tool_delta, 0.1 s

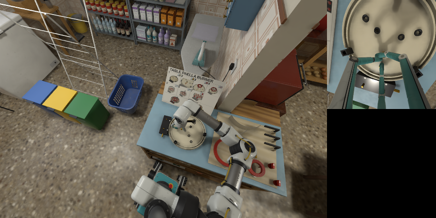R 123 950 345, 7 99 10, -51 12 -85, 15, tips 0 -3 195, 4 -18 191, -17 11 199. Base. Camera 1797, 0 88 47, 100 0 0

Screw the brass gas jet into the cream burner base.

R503501500500500500514t500482505i517528509m500500500 B500500500
